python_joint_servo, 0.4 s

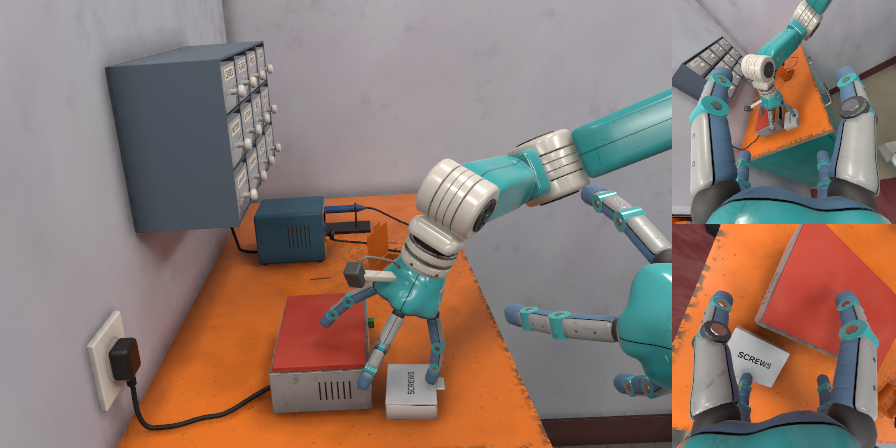R joints 58 32 -52 91 -142 92 -16, 565 -166 66, 43 -11 -90, -28 -96 -1, 126, tips 0 -73 123, 73 0 123, 0 73 123, -70 0 124. L joints 27 38 -14 124 -85 59 -113, 396 87 250, 15 -97 -22, -98 -18 12, 126, tips 0 73 123, 73 0 123, 0 -73 123, -73 0 123. Torso joints 428. Camera 575 519 465, 5 -94 -32, -100 -2 -7
right.servo_j([1.010, 0.554, -0.900, 1.583, -2.472, 1.610, -0.287])
right.gripper.move(0.126)
right.move_thumb(0.000, -0.073, 0.123)
right.move_index(0.073, 0.000, 0.123)
right.move_middle(0.000, 0.073, 0.123)
right.move_ring(-0.070, 0.000, 0.124)
left.servo_j([0.469, 0.656, -0.239, 2.163, -1.488, 1.029, -1.980])
left.gripper.move(0.126)
left.move_thumb(0.000, 0.073, 0.123)
left.move_index(0.073, 0.000, 0.123)
left.move_middle(0.000, -0.073, 0.123)
left.move_ring(-0.073, 0.000, 0.123)
torso.move(0.428)

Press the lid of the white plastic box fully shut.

right.servo_j([1.006, 0.555, -0.913, 1.590, -2.497, 1.603, -0.271])
right.move_thumb(0.000, -0.072, 0.123)
right.move_index(0.073, 0.000, 0.124)
right.move_middle(0.000, 0.072, 0.123)
right.move_ring(-0.075, 0.000, 0.123)
left.servo_j([0.472, 0.656, -0.239, 2.160, -1.487, 1.030, -1.978])
